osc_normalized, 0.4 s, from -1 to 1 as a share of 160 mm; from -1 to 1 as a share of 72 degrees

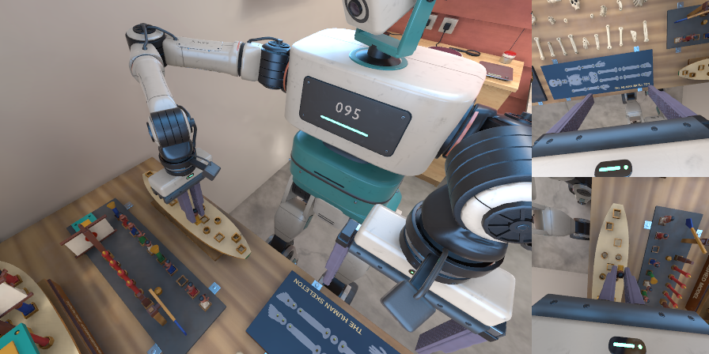R 379 -225 122, 1 0 -100, 100 0 1, 17. L 370 190 266, 0 0 -100, 0 -100 0, 128. Base. Camera 560 134 644, -55 -42 -72, -63 78 3

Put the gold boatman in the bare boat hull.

[-0.143, -0.066, -0.087, 0.000, 0.000, 0.000, 0.99, 0.000, 0.000, 0.000, 0.000, 0.000, 0.000, -1.00, 0.000, 0.000, 0.000]
